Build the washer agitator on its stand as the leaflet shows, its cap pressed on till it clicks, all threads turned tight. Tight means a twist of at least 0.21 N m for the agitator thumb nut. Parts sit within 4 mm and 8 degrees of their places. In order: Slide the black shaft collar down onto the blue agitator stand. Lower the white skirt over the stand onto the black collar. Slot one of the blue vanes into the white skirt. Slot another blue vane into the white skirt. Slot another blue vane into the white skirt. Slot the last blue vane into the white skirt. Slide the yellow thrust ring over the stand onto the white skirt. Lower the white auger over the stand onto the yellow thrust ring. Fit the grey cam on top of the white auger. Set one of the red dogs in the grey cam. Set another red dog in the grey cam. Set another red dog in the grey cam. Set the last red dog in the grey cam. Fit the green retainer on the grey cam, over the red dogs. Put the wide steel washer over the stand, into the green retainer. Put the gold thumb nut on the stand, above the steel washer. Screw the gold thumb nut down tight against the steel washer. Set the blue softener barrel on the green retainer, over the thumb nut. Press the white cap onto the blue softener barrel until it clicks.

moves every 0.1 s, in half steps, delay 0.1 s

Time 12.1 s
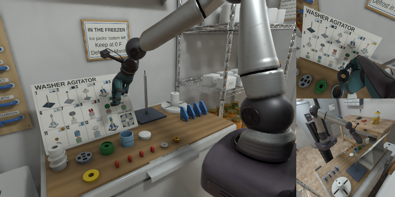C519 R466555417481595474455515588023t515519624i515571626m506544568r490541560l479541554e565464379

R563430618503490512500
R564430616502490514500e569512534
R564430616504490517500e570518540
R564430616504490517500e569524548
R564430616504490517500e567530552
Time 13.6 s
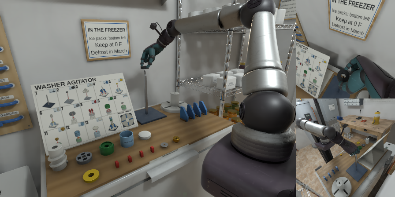C519 R496529477466590474440500580023t515519624i515571626m506544568r490541560l479541554e593479405

hold
R500498498500500500500
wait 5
R500500496
R501498494
hold
R500498496
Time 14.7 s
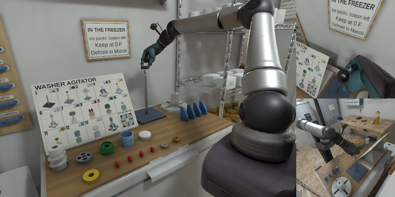C519 R496530477466590474439500579023t515519624i515571626m506544568r490541560l479541554e593480406

hold
hold
R500508498
R502520498
R502532498
R502538498
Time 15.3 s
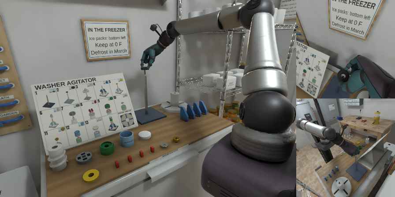C519 R496531477466590474439500579023t515519624i515571626m506544568r490541560l479541554e593480406

R500542498
R500544498
R500546498e510516515
R500552496
R502568498
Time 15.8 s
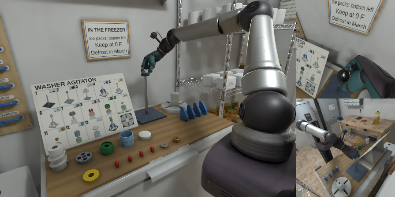C519 R496541477466590474439500579023t515519624i515571626m506544568r490541560l479541554e595483408

R500590498
R502608498
R500622496
R500628496
R500632496
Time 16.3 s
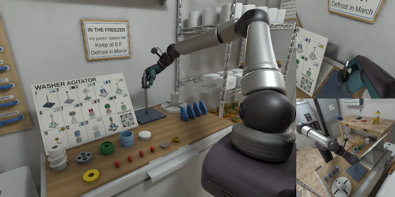C519 R496559477466590474439500579023t515520624i515571626m506544568r490541560l479541554e596487413

R500632496
R502632498
R500628498
R500620498
R502600496
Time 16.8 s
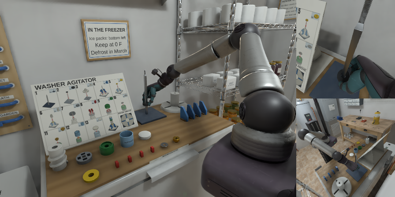C519 R496585477466590474439500579023t515520624i515571626m506544568r490541560l479541554e595498421

R502578496
R500546496
R500524498
hold
hold
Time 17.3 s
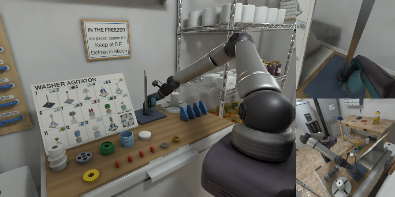C519 R496597477466590474439499579023t516519624i515571626m506544568r490541560l479541554e594505426

hold
R500498498t501507499m500500499
hold
Rt501508499
hold
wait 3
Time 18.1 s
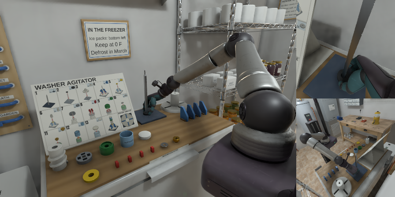C519 R496597477466590474439500579023t516520624i515571626m506544567r490541560l479541554e594505426

hold
R500500498t500506499i500495499
R502502498t500502500i500499500
Rt500499500i500501500
R504498498t500496500i500504500
R511482505t500494500i500507500
R523460515t499483499i500519499m500500504r500500502l500500502
R537432526500502500500t499488500i500516499m500500505r500499505
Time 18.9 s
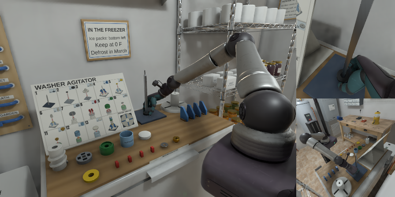C519 R497596477466590474439500579030t516515624i515577626m506544567r490541560l479541554e594505426

R552412536500504500500t499493500i500509500m500500506
R564402543i500501500r500499504l500500502
R573400550500504500500t500501500i500498500
R584416556500506500500t500501500m500500501
R596432561500506500500i500499500l500498503
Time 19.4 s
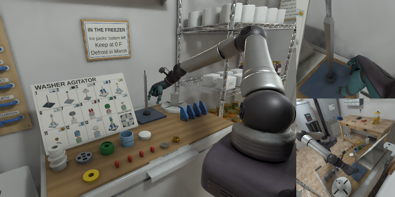C519 R508580486465590475441500581045t515505624i515588625m506544573r491540565l478541557e601500421

R606456564500506500500
R611472567500506500500
R615484567500506500500e546534499
R616488565500506500500e542538503
R606490558e536538504
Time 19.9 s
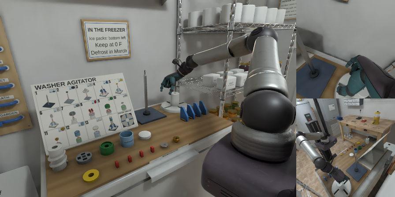C519 R528572499464591477445500583045t515506624i515587625m506543574r491540566l478539560e610502418

R589490550500504500500e524530505
R559494533e514520504
Re506510503
hold
hold
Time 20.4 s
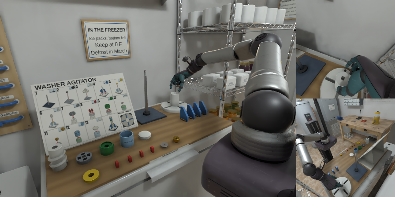C519 R542571507464590477446500584045t515506624i515587625m506543574r491540566l478539560e615507419

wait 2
Rt500498500i501503500m500500504
Rt500493501i503508501m499502521
Rt500487500i505512501m498522542
Rt500485498i506512499m500555545
Rt500489498i506510498m501554530
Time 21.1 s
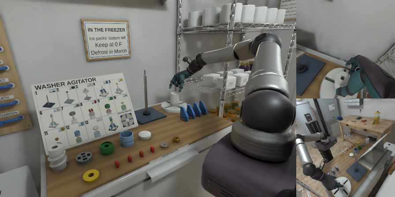C519 R542571507464590477446500584057t515499625i518596626m505546596r491540566l478539560e615507419

Rm502541509
Rm501519500
hold
R500502496t500505502i500494501m500493500
R500522496t500512501i500488501m500488500
